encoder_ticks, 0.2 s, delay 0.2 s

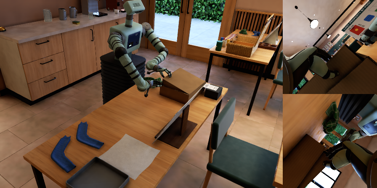R joints 84 63 -126 74 -119 -81 158, 537 -231 119, 69 68 -24, -70 71 0, 14, tips 13 26 104, 18 53 105, 4 53 105. L joints 64 9 -77 87 2 -102 124, 538 -107 136, 72 -6 -69, -69 6 -72, 37, tips 13 -14 104, 18 -64 105, 3 -64 105. Torso joints 223. Base. Camera 1295 -1673 968, -47 73 -50, 83 56 2
3008,2764,619,2893,694,1131,3844,14,13,26,104,18,53,105,4,53,105,2771,2150,1172,3038,2071,892,3462,37,13,-14,104,18,-64,105,3,-64,105,223,0,0,2048

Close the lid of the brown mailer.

3007,2763,620,2892,694,1130,3844,14,13,26,104,18,53,105,4,53,105,2768,2150,1167,3034,2061,894,3468,22,14,-20,104,18,-60,104,3,-63,104,223,0,0,2048
